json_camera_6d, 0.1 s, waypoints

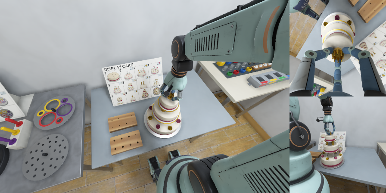R 130 -6 540, 0 57 82, -46 -73 51, 28, tips 0 -22 146, 19 11 146, -19 11 146. Base. Camera 746, 0 -57 -82
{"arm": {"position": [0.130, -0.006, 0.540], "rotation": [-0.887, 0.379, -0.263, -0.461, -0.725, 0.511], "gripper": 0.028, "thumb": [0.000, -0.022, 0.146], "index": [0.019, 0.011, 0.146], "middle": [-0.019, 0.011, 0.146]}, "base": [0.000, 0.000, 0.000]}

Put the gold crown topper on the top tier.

{"arm": {"position": [0.129, -0.005, 0.542], "rotation": [-0.887, 0.383, -0.257, -0.461, -0.725, 0.511], "gripper": 0.013, "thumb": [0.000, -0.014, 0.143], "index": [0.010, 0.006, 0.142], "middle": [-0.011, 0.005, 0.142]}, "base": [0.000, 0.000, 0.000]}
